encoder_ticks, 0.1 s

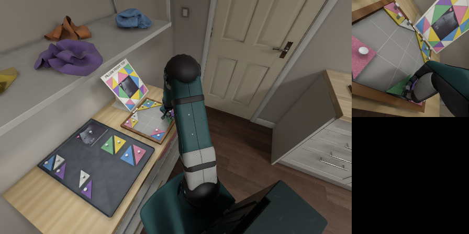R joints 20 37 113 3 -36, 543 -185 41, -18 -31 -93, 96 15 -24, 4, tips 15 32 124, 16 59 125, 6 44 74. Torso joints 641. Base. Camera 4 129 769, 54 -37 -76, -56 -83 0
2277,2466,3336,2080,1640,4,15,32,124,16,59,125,6,44,74,641,0,0,2048

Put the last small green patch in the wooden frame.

2280,2468,3331,2087,1657,0,15,37,123,16,57,124,6,44,71,641,0,0,2048
